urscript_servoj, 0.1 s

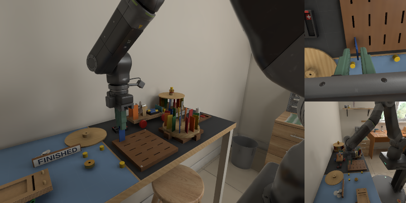R joints -19 45 85 0 49 108, 565 107 879, 0 0 -100, -100 -1 0, 19. Torso joints 458. Base. Camera 93 339 1117, 75 -60 -28, -63 -78 0
servoj([-0.3339, 0.7901, 1.4908, 0.0032, 0.8619, 1.8893])
rq_move(211)
set_torso([0.458])
set_base([0.000, 0.000, 0.0000])

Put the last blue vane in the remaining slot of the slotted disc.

servoj([-0.3342, 0.8016, 1.4931, 0.0030, 0.8475, 1.8896])
rq_move(255)
